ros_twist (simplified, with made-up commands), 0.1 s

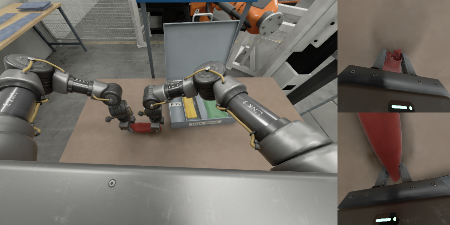R 418 84 833, 0 1 -100, 100 0 0, 31. L 417 249 832, 0 -1 -100, 100 1 0, 40. Base. Head 2 58. Camera 119 3 1495, 53 2 -85, 4 -100 0

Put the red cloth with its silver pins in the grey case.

right_twist: {linear: {x: 0.000, y: 0.000, z: 0.000}, angular: {x: 0.00, y: 0.00, z: 0.00}}
right_gripper: {position: 0.031}
left_twist: {linear: {x: 0.000, y: 0.000, z: 0.000}, angular: {x: 0.00, y: 0.00, z: 0.00}}
left_gripper: {position: 0.034}
cmd_vel: {linear: {x: 0.000, y: 0.000}, angular: {z: 0.00}}
head: {pan: 0.00, tilt: 0.00}
